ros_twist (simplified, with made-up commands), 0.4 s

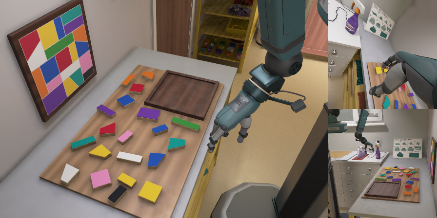R 358 167 234, 3 2 -100, 90 44 4, 49, tips 15 3 124, 16 89 125, 6 44 74. Base. Camera 492 621 746, 3 -75 -66, -100 -5 0

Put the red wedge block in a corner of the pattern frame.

twist: {linear: {x: 0.221, y: -0.063, z: 0.014}, angular: {x: 0.03, y: -0.09, z: -0.35}}
gripper: {position: 0.047}
thumb: {thumb_x: 0.000, thumb_y: 0.005, thumb_z: 0.000}
index: {index_x: 0.000, index_y: 0.005, index_z: 0.000}
middle: {middle_x: 0.000, middle_y: 0.000, middle_z: 0.000}
cmd_vel: {linear: {x: 0.000, y: 0.000}, angular: {z: 0.000}}
